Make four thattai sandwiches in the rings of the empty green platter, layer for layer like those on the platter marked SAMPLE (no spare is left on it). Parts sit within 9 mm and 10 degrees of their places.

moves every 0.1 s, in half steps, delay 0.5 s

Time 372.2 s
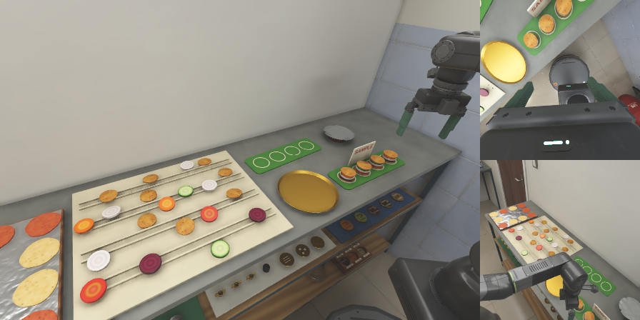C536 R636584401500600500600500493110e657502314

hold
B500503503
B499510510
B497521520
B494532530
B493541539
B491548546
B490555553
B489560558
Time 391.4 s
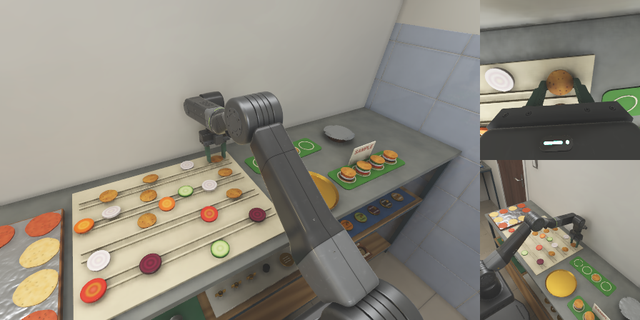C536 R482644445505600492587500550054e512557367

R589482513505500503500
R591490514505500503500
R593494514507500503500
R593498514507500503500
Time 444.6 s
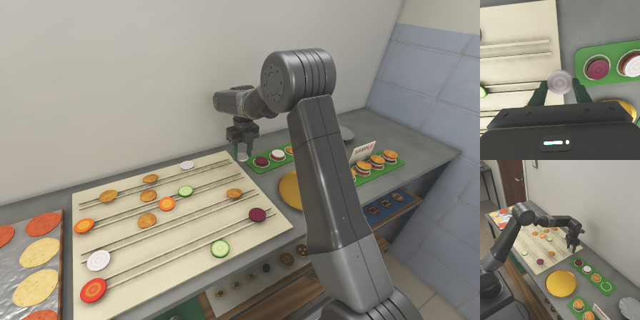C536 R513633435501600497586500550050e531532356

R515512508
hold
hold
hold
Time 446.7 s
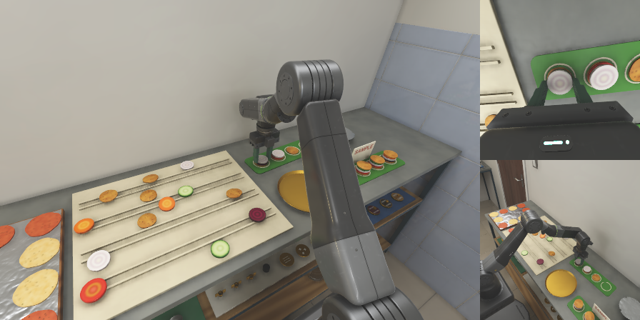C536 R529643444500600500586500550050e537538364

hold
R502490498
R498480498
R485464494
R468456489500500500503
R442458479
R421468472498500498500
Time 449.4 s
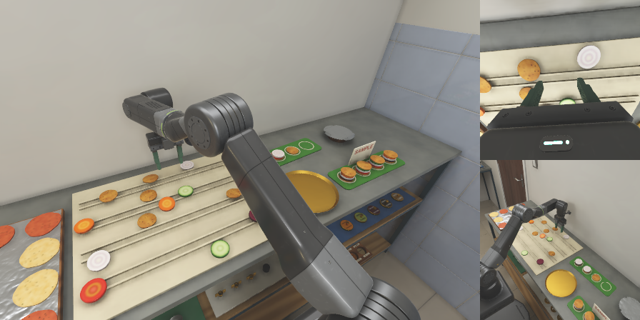C536 R438633416505600492586500551068e492555349

R496502499
R500500498
hold
hold
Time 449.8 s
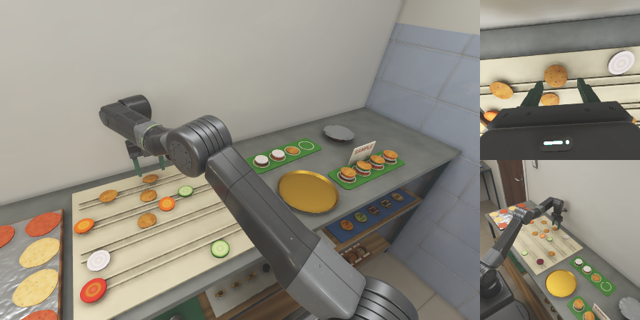C536 R426638412505600492586500550068e484565348

R504498499
hold
R504506499500500500497
R504520497500500500496
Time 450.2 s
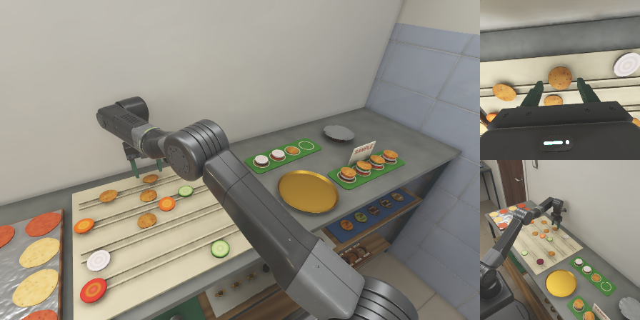C536 R425638412505600492586500550068e484566348

R505528495
R505520495
R504510497500500500500
R502504500500500500497
R502502500
R504498499500500500497
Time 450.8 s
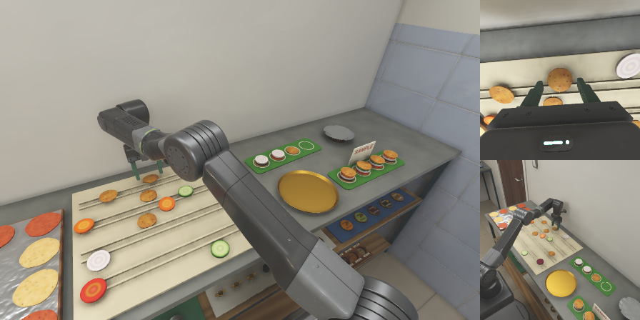C536 R426642412505600491586500550068e483566348

hold
R502498500500500500497
hold
R502498498500500500497
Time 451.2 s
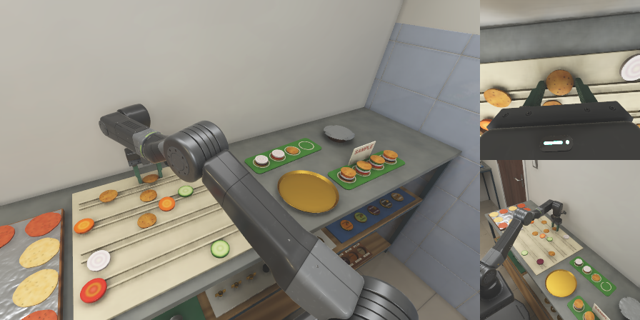C536 R426644411505600492586500550061e483567348

hold
hold
R506498499
hold
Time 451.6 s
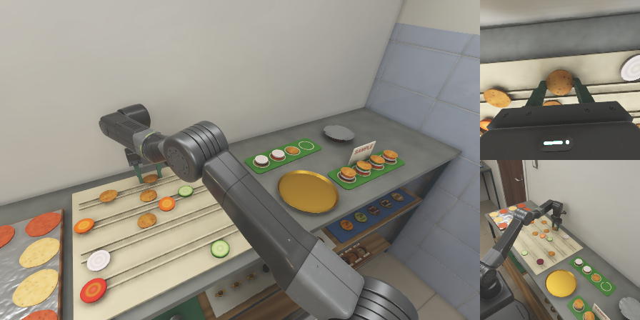C536 R426644411505599491586500550055e483567348

hold
hold
R502490500
R504480501
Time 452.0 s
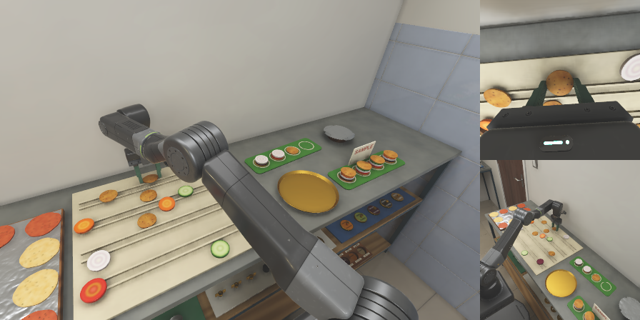C536 R426644411505599491586500550054e483567348

R511464504
R521454507
R549454517502500502500
R575462527505500503500
R594472534
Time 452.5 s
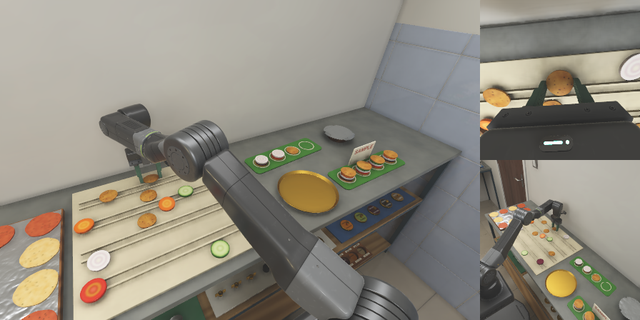C536 R426643411505599491586500550054e484566348

R603482535502500502500
R607492536504500501500
R607496536
R605498536502500502500
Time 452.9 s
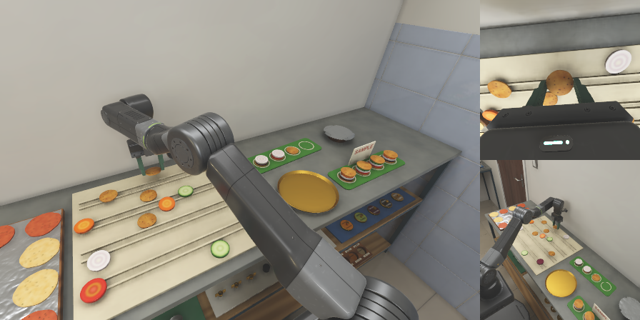C536 R431635413505600492586500551054e487560348

R605498538504500501500
R607498538504500501500
R607498536504500501500
R605498536
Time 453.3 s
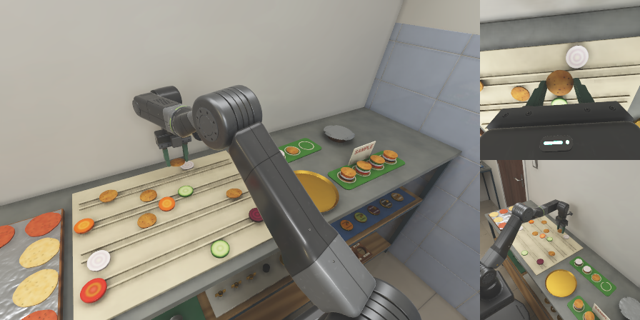C536 R455631422503600495586500551054e503545351

R605496536504500501500
R605500536
R605498536504500501500
R605498536
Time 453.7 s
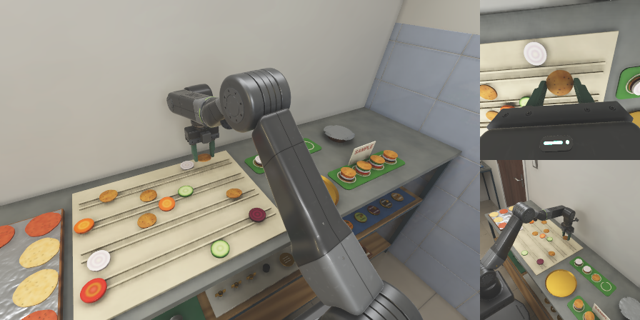C536 R478632431501600498586500551054e515539354

R605498536504502501500
R605500536
R605498536502500502500
R605498536504500501500
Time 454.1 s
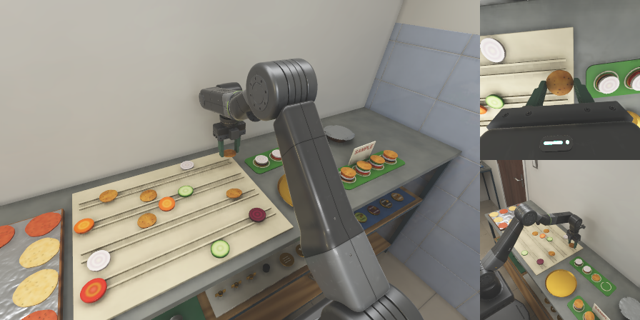C536 R501632439500600500586500551054e527536358

R605498536504500501500
R603498537504500501500
R603498537504500501500
R604498534504500501500
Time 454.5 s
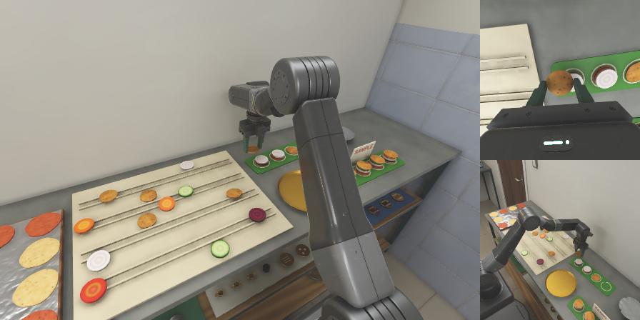C536 R524632448499600502587500550054e538537363

R603498535504500501500
R594498532
R584498530504500501500
R566496522
